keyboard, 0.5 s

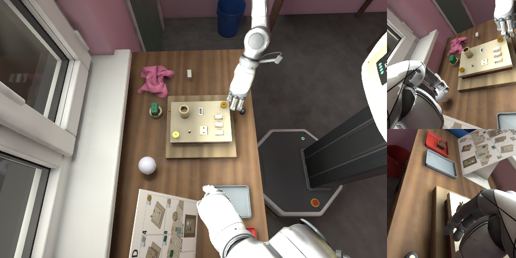R 152 771 422, -1 100 1, -42 0 -91, 34, tips 14 25 134, 26 76 135, 7 76 136, -11 44 71. L 45 583 21, 0 100 0, 51 0 -86, 74, tips 9 10 133, 16 -112 134, 6 -47 80, -11 -43 71. Base. Camera 871, -3 93 37, 100 3 0

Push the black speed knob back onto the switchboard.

R> d24 f25 w2 q18 x1
